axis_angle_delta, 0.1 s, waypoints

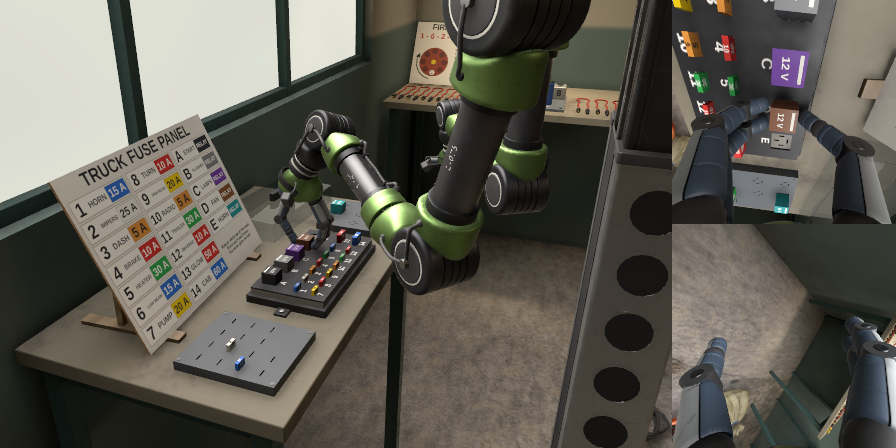R 299 -581 2, 34 -52 -78, 55 -57 61, 126, tips 0 -75 146, 12 74 147, -12 74 147. L 467 -58 48, -7 0 -100, 100 0 -7, 32, tips 0 24 144, 12 -25 146, -12 -24 146. Base. Camera 12 938 572, 33 -85 -41, -93 -36 0

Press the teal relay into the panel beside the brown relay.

right position: -0.1 0.0 0.0; rotation: 0.52 0.57 0.64 0.7; index: 0.0 0.0 0.0; middle: 0.0 0.0 0.0
left position: 0.0 -0.2 2.2; rotation: 0.59 0.69 -0.43 0.9; gripper: 3.5; thumb: 0.0 0.2 0.1; index: 0.0 0.0 0.0; middle: 0.0 -0.1 0.0
base: 0.0 0.0 0.0
